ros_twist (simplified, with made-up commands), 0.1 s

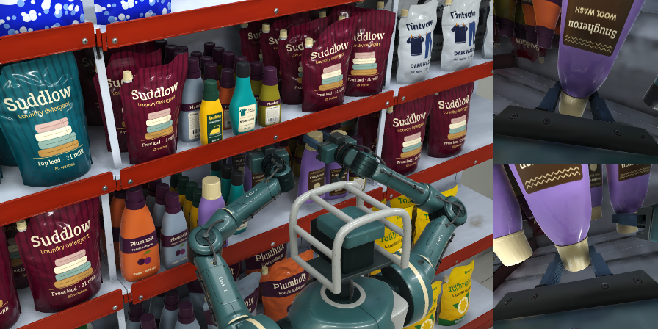R 504 -298 1280, 100 0 0, 0 100 0, 47. L 600 -160 1249, 96 -27 0, 27 96 -1, 51. Base. Camera -830 854 2121, 73 -50 -47, -56 -83 0

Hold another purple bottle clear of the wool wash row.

right_twist: {linear: {x: 0.050, y: 0.018, z: -0.004}, angular: {x: 0.00, y: -0.02, z: 0.07}}
right_gripper: {position: 0.037}
left_twist: {linear: {x: -0.218, y: 0.044, z: -0.001}, angular: {x: -0.02, y: 0.03, z: 0.13}}
left_gripper: {position: 0.041}
cmd_vel: {linear: {x: 0.000, y: 0.000}, angular: {z: 0.00}}
